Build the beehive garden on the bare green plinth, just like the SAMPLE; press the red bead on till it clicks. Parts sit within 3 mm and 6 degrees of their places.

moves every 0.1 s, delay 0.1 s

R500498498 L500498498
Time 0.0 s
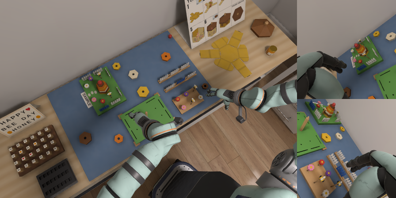C571 R571711320500600500426500567081t513490603i518589604m503590605e635610297 L492689291500600500574500433081t513510603i518411604m503411605e465640214

B503502498
B510509492
B518517483
B527525476
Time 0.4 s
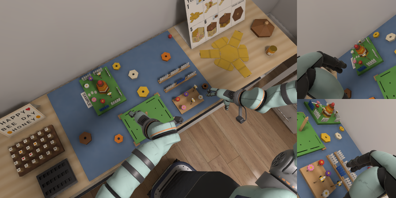C571 R571711320499600500427500568081t513490603i518589604m503590605e633610296 L491688293499600500573500432081t513510603i518411604m503411605e463640215

B535531470
B541536465
B545539462
B547540460
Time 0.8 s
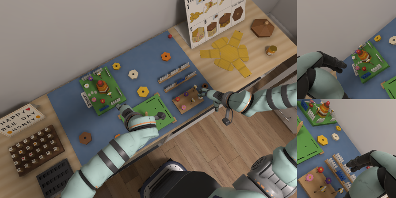C571 R559711319500600500434500575081t513490603i518589604m503590605e621610290 L477689300500600500566500425081t513510603i518411604m503411605e444640225

R502500501 B547540460
B543538463
B539534467
L502498497 B532529472
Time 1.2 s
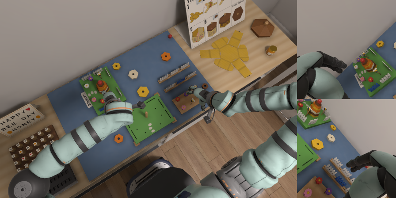C571 R547711321500600500443500582081t513490603i518589604m503590605e605610284 L463689312500600500557500418081t513510603i518411604m503411605e422640241

B524522479
B515514487
B507506494
hold
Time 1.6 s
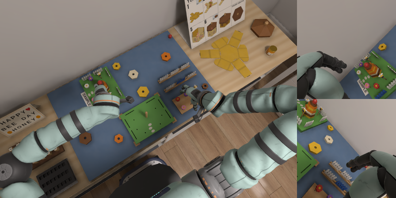C571 R540711322500600500448500585081t513490603i518589604m503590605e596610281 L456689317500600500552500414081t513510603i518411604m503411605e410639251

hold
hold
hold
hold
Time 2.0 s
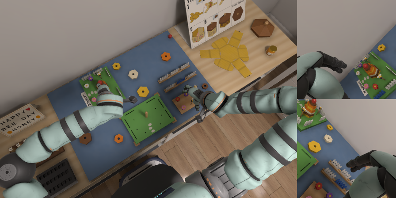C571 R543711322500600500448500585081t513490603i518589604m503590605e596610281 L458689317500600500552500414081t513510603i518411604m503411605e410640251

L497499499
hold
hold
hold
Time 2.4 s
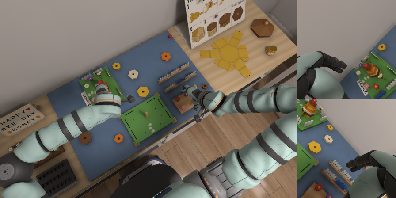C571 R541711322500600500448500585081t513490603i518589604m503590605e596610281 L457689318500600500552500414081t513510603i518411604m503411605e410640251

L493507500500508500500
L485516502500515500500
L481518503500517500500
L482518503501517500500
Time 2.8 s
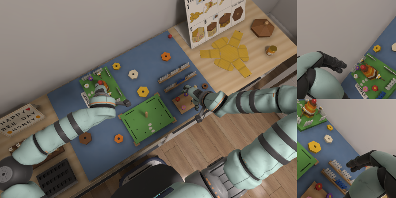C571 R542711322500600500448500585081t513490603i518589604m503590605e596610281 L454694318500600499538500408081t513510603i518411604m503411605e405645249

L484518503501517500500
L485518502500518500500
L485518502500518499500
L484517503500517499500
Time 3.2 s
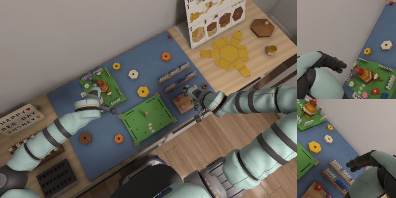C571 R542711322500600500448500585081t513490603i518589604m503590605e596610281 L446702320499600499512500401081t513510603i518411604m503411605e398656244

L483518503500517500500
L482518503500517500500
L484518502501518500500
L484518502501518500500
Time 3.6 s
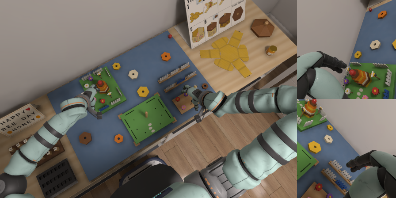C571 R542711322500600500448500585081t513490603i518589604m503590605e596610281 L439711323500600499485499401081t513510603i518411604m503411605e393664239

L484518503500517500500
L484518503500517500500
L484518503500518500500
L484518503501518500500
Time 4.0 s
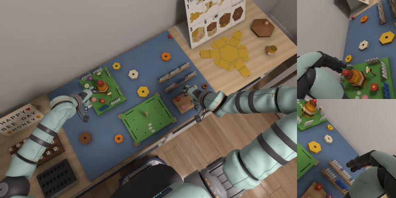C571 R542711322500600500448500585081t513490603i518589604m503590605e596610281 L432720324500600499459499409081t513510603i518411604m503411605e392671237

L483518503501517500500
L483517503501517500500
L484518503500518501500
L484518503500518501500
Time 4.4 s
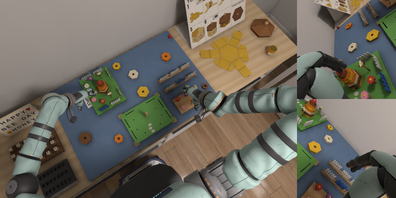C571 R542711322500600500448500585081t513490603i518589604m503590605e596610281 L425728327500600500436500423081t513510603i518411604m503411605e396677238

L485517503501517500500
L486516502501515500500
L492509500500509501500
hold
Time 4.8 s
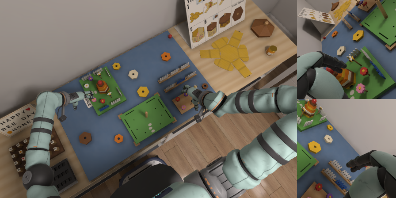C571 R542711322500600500448500585081t513490603i518589604m503590605e596610281 L419736328501600500420501440081t513510603i518411604m503411605e406681245

hold
L499498498
hold
hold
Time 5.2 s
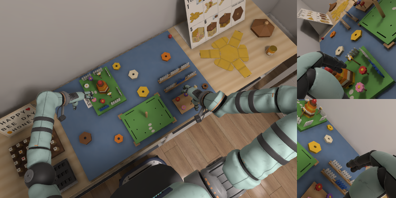C571 R542711322500600500448500585081t513490603i518589604m503590605e596610281 L418736328500600500419500441081t513510603i518411604m503411605e407680246

Ri501500500m501500500
Ri502500500
Rm502500500
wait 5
R500498502501502501500
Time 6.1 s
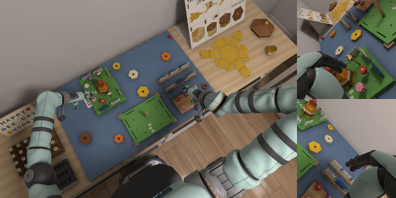C571 R542711322500600500448500585081t513490603i520589604m505590605e596610281 L418736328500600500419500441081t513510603i518411604m503411605e407680246

R500497511503506504500e512513501
R500496521505510507500e523525502
R498499527505514509500e528540507
R492505528502516509500e526554515
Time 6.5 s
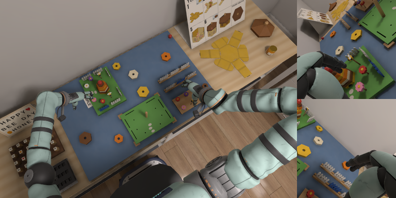C571 R541711329493600505459492591081t513490603i520589604m506590605e601616282 L418736328500600500419500441081t513510603i518411604m503411605e407680246

R482512524499515509500
R470517518496511507500e506563529
R461518510494506504500e492560533
R456516501494501501500e483547533
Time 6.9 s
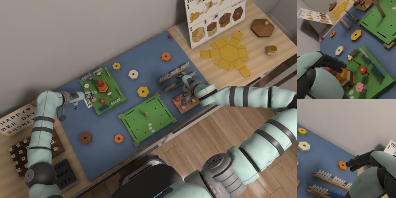C571 R532717340482598503478493597081t513490603i520589604m506590605e609640290 L419736328500600500419499441081t513510603i518411604m503411605e407680246

R461511496495498500500e479535527
R472506494496498499500e483520519
R487502495e490509510
R496498497500499500500e496505503 L501497498501501500500
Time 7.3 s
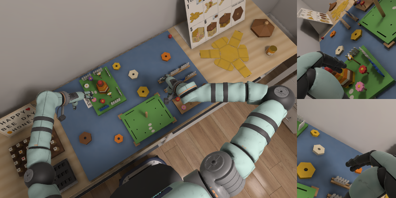C571 R517722339482598495477501597081t513490603i520589604m506590605e601656302 L418737329500600500419500441081t513510603i518411604m503411605e407680246

Re498503501
L500498498500500500500
hold
R495505502500502501500t500504501i500494501m500495500 L495495492500496500500
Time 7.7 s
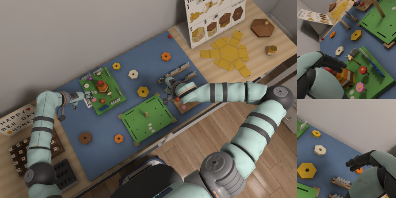C571 R517722339482598495476500597081t513490603i520589604m506590605e600657303 L418736328500600500419500441081t513510603i518411604m503411605e407680246

R486516508500505503500 L488488480500489500500
R478526512500508504500t500504501m500495500 L484484470500485500500
R473531515500509505500t500506501i500498500m500499500 L482482466500483499500
R471534516500510506500t500512502i500495501m500496501 L481481466500482499500e464488459
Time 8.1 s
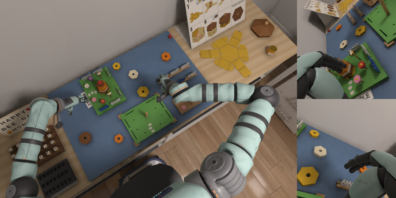C571 R510731343477597496484500599078t513494604i520583605m505584605e595666306 L413731320499600500430499428081t513510603i518411604m503411605e394681235

R471536517500511507500t500501500i500501500m500499500 L482482466500482499500
R473537517500510507500 L482482466500483499500
R475539515501509506500 L482481467499483499500
R480539511501508505500i500501500e471532497 L482481467499482499500
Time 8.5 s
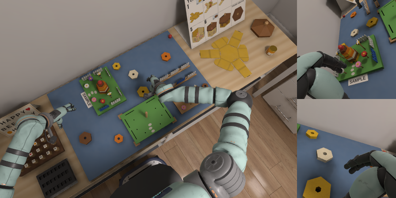C571 R497748352468595499499501600073t513497605i520583605m505583605e583684309 L404724305499600501453500412081t513510603i518411604m503411605e380675216

R487535507502505503500 L482481466500482499500
R493525503502503501500 L482481466500482499500
R498511500 L482482467499482500500
L482481467499482500500
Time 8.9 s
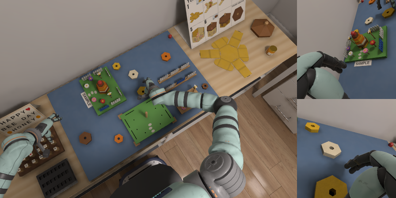C571 R491762355465594502506500600075t513496605i520584606m505583605e573696308 L396716291500600501479501402081t513510603i518411604m503411605e373666199

L482481467499482500500
L482481468499482500500
L482481468500482499500
L481481467500482500500
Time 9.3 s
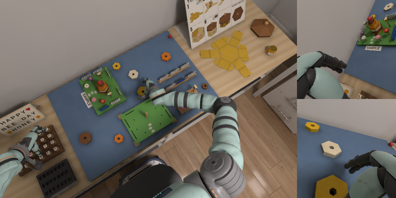C571 R491762355465594503506499600075t513496605i520583606m505583605e573696307 L388708277500600500507500400081t513510603i518411604m503411605e371657184

L482481467499483500500
L482482468499483500500
L482482468499482500500
L483482469500483500500
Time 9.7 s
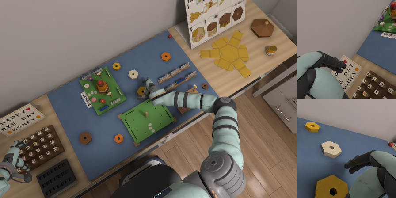C571 R491762355465594503506499600075t513496605i520583606m505583605e573696307 L379701263500600500533500406081t513510603i518411604m503411605e374647170

L484483471500484500500
L489487479499488500500
L495493490
R501499500
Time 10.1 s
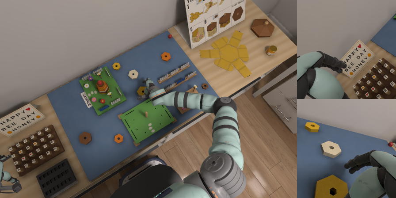C571 R492762354465593503506499600075t513496605i520583606m505583605e573696307 L373695252500600500552500414081t513510603i518411604m503411605e379638159

hold
L501499500500500500500
hold
hold
R501497499
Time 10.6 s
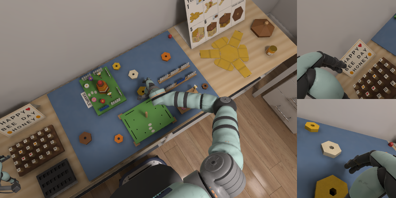C571 R491762355465594503506499600075t513496605i520583606m505583605e573696307 L373695252500600500552500414081t513510603i518411604m503411605e379638159

R501497499
R501498499
hold
hold
R500506499
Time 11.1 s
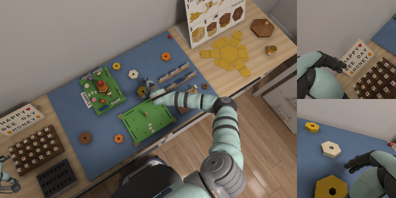C571 R492761354465594503506499600075t513496605i520583606m505583605e573696307 L373695252500600500552500414081t513510603i518411604m503411605e379638159

R500513499t500509501i500496501m500496500
R501515499t500502500i500499500m500498500
R501513499t500507501i500497500m500496500
R500507499t500517500i500491501m500491500
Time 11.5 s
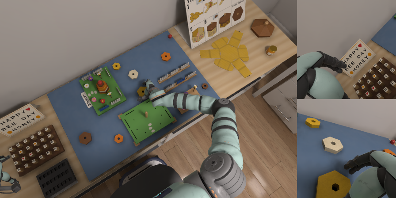C571 R492766354465594503506500600068t513500605i520581606m505581605e571699306 L373695252500600500552500414081t513510603i518411604m503411605e379638159

R501501499t500499500i500501500m500499500
Rt500493499i500502499m500503500
Rt500489499i500504499m500505500
Rt500497499i500501499m500497500
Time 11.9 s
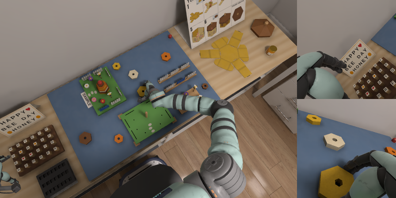C571 R491769354465594503506499600064t513503605i520580606m505579605e571700306 L373695252500600500552500414081t513510603i518411604m503411605e379638159

Rt500502500i500496500
Rt500503500
Rt500503500i500495500m500495500
Rt500503500i500496500m500495500
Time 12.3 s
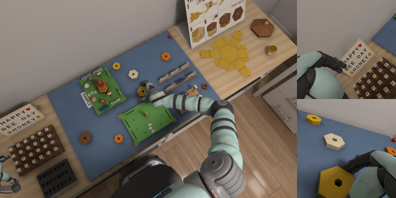C571 R492769354465594503506499600064t513500605i520578605m505577605e571700306 L373695252500600500552500414081t513510603i518411604m503411605e379638159

Ri500496500m500495500
Rt500503500i500496500m500495500
Rt500498500i500496500m500500499
Ri501500500m500501500
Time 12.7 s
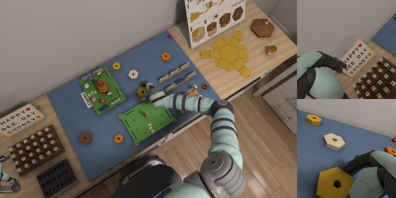C571 R492769354465594503506499600058t513502605i520573605m506572605e571700306 L373695252500600500552500414081t513510603i518411604m503411605e379638159

Rt500505500i500499500m500498500
Rt500511500i500496500m500495500
Rt500515500i499494500m500492499
R501496499499499501500i499493500
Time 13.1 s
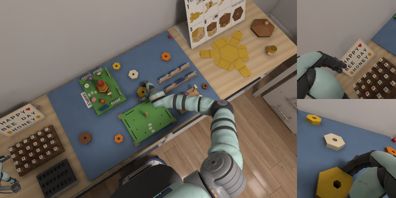C571 R492769354465594503506499600057t513503605i520572605m506572605e571700306 L373695252500600500552500414081t513510603i518411604m503411605e379638159

R501484498499496501500t501513500i499492500m500492499
R501471497500493500500e511480509
R501469495500488500500e513476510
R501474493500484501500t501514500e514475509
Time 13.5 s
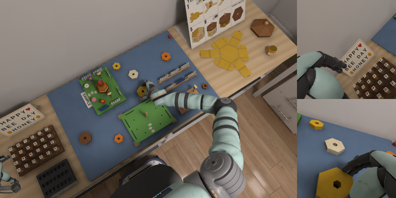C571 R492762353464593500500500600055t513503605i520571606m506571605e574696307 L373695252500600500552500414081t513510603i518411604m503411605e379638159

R501479492500482501500
R501483492500481501500
R501485493500481501500
R501487492499481501500
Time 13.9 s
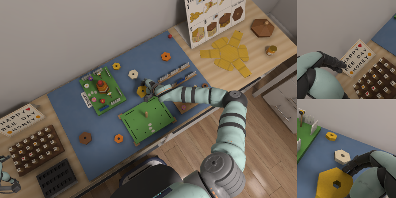C571 R492753350465593491474499597055t513503605i520571606m506571605e580685310 L373695252500600500552500414081t513510603i518411604m503411605e379638159

R500489492499481501500
R500490492499482501500
R501490492499482500500
R501491492499482500500
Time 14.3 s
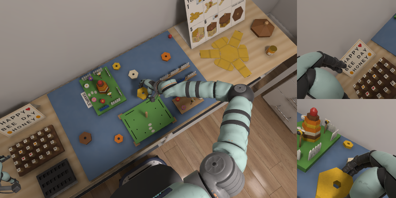C571 R492749346468593481448500586055t513503605i520571606m506571605e581676313 L373695252500600500552500414081t513510603i518411604m503411605e379638159

R500492493499483501500e485468512
R500493494500486501500e483468511
R501493495500487500500e487480507
R501493494500485500500
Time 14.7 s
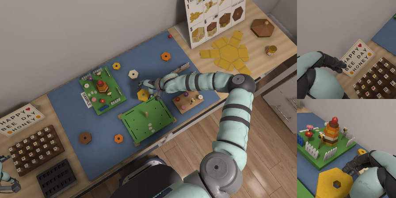C571 R492746343473592473429500570055t513503605i520571606m506571605e576663318 L373695252500600500552500414081t513510603i518411604m503411605e379638159

R500493492500483500500
R500493490499481501500
R500493491499481501500
R500493491499482501500
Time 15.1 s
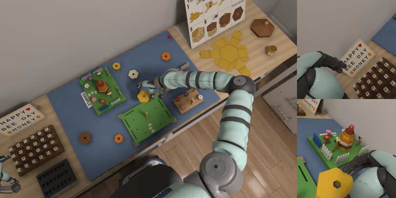C571 R492744340480592467414500550055t513503605i520571606m506571605e578668316 L373695252500600500552500414081t513510603i518411604m503411605e379638159

R500493491499482500500
R500494491499482500500t500514500i500494500m499493499
R500494491499482500500
R500494491499482500500
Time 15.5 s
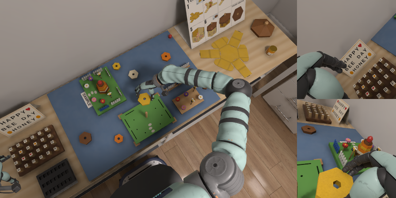C571 R492741336490592461403500524055t513503605i520571606m505571605e577672316 L373695252500600500552500414081t513510603i518411604m503411605e379638159

R500493492500482500500
R500493492500482500500
R499494491499482500500e485499505
R499495491499482500500
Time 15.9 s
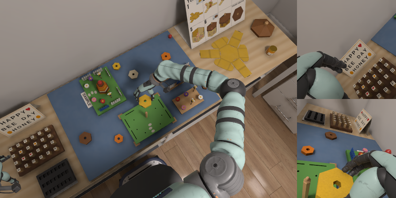C571 R492739333501591460400500496055t513503605i520571606m505571605e572674317 L373695252500600500552500414081t513510603i518411604m503411605e379638159

R500494491499482500500
R500494491499482500500
R500495491500482499500
R500495490500482499500
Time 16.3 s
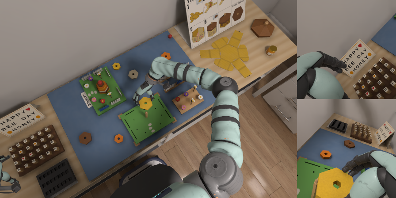C571 R492737329512591460405499469055t513503605i520571606m505571605e566674319 L373695252500600500552500414081t513510603i518411604m503411605e379638159

R500495490499482500500
R500496491499482500500
R500496490500481499500
R500497490500481499500
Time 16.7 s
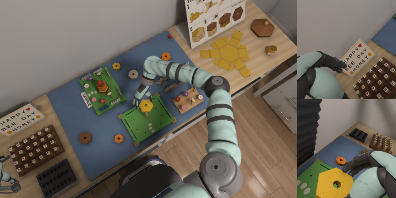C571 R492736325523591464418499443055t513503605i520571606m505571605e559675320 L373695252500600500552500414081t513510603i518411604m503411605e379638159

R500497490500482499500
R500499490500482499500
R501502491499483500500
R501508492499486500500t499514500
